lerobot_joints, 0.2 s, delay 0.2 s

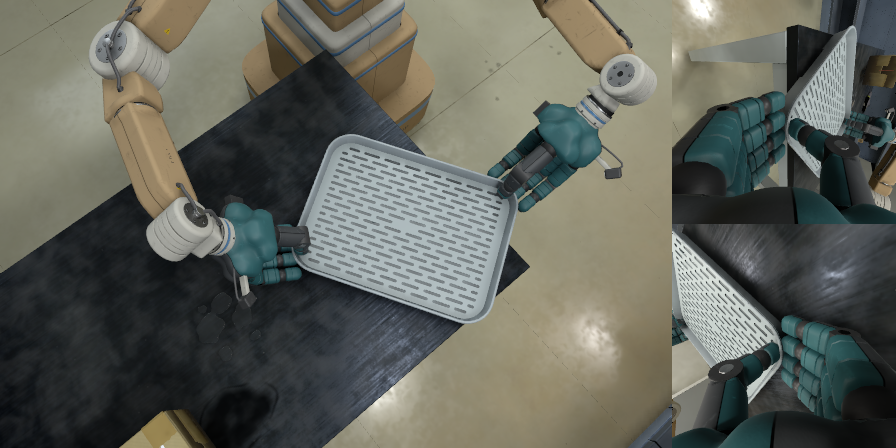R joints 20 74 70 -76 87 -74, 529 -551 782, 26 49 -83, -38 -74 -56, 0, tips 0 -17 179, 43 7 182, 14 7 182, -14 7 182, -43 7 182. L joints 71 0 42 54 -85 112, 697 -142 783, -1 -74 -67, -1 -67 74, 2, tips 0 18 180, 43 -9 183, 14 -9 183, -14 -9 183, -43 -9 183. Torso joints 319. Camera 785 -659 1778, -23 20 -95, 63 78 1
{"right_j1.pos": 20.1, "right_j2.pos": 74.4, "right_j3.pos": 70.5, "right_j4.pos": -76.1, "right_j5.pos": 87.4, "right_j6.pos": -74.1, "right_grip.pos": 0, "right_thumb_x.pos": 0.0, "right_thumb_y.pos": -16.9, "right_thumb_z.pos": 179.0, "right_index_x.pos": 42.7, "right_index_y.pos": 7.4, "right_index_z.pos": 181.7, "right_middle_x.pos": 14.2, "right_middle_y.pos": 7.5, "right_middle_z.pos": 181.7, "right_ring_x.pos": -14.2, "right_ring_y.pos": 7.4, "right_ring_z.pos": 181.7, "right_little_x.pos": -42.7, "right_little_y.pos": 7.4, "right_little_z.pos": 181.7, "left_j1.pos": 70.6, "left_j2.pos": -0.1, "left_j3.pos": 42.1, "left_j4.pos": 53.8, "left_j5.pos": -84.6, "left_j6.pos": 111.9, "left_grip.pos": 1, "left_thumb_x.pos": 0.0, "left_thumb_y.pos": 18.2, "left_thumb_z.pos": 179.8, "left_index_x.pos": 42.7, "left_index_y.pos": -9.1, "left_index_z.pos": 182.6, "left_middle_x.pos": 14.2, "left_middle_y.pos": -9.1, "left_middle_z.pos": 182.6, "left_ring_x.pos": -14.2, "left_ring_y.pos": -9.2, "left_ring_z.pos": 182.6, "left_little_x.pos": -42.7, "left_little_y.pos": -9.1, "left_little_z.pos": 182.6, "t1.pos": 319.4}

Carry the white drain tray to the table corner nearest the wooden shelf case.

{"right_j1.pos": 20.3, "right_j2.pos": 76.7, "right_j3.pos": 71.1, "right_j4.pos": -74.1, "right_j5.pos": 88.0, "right_j6.pos": -73.3, "right_grip.pos": 0, "right_thumb_x.pos": 0.0, "right_thumb_y.pos": -1.4, "right_thumb_z.pos": 172.2, "right_index_x.pos": 42.7, "right_index_y.pos": 2.9, "right_index_z.pos": 179.9, "right_middle_x.pos": 14.2, "right_middle_y.pos": 2.9, "right_middle_z.pos": 179.9, "right_ring_x.pos": -14.2, "right_ring_y.pos": 2.9, "right_ring_z.pos": 179.9, "right_little_x.pos": -42.7, "right_little_y.pos": 2.9, "right_little_z.pos": 179.9, "left_j1.pos": 71.0, "left_j2.pos": 0.4, "left_j3.pos": 44.5, "left_j4.pos": 54.3, "left_j5.pos": -86.3, "left_j6.pos": 114.1, "left_grip.pos": 0, "left_thumb_x.pos": 0.0, "left_thumb_y.pos": 0.8, "left_thumb_z.pos": 172.9, "left_index_x.pos": 42.7, "left_index_y.pos": -3.5, "left_index_z.pos": 180.6, "left_middle_x.pos": 14.2, "left_middle_y.pos": -4.0, "left_middle_z.pos": 180.0, "left_ring_x.pos": -14.2, "left_ring_y.pos": -4.0, "left_ring_z.pos": 180.0, "left_little_x.pos": -42.7, "left_little_y.pos": -3.5, "left_little_z.pos": 180.6, "t1.pos": 319.4}
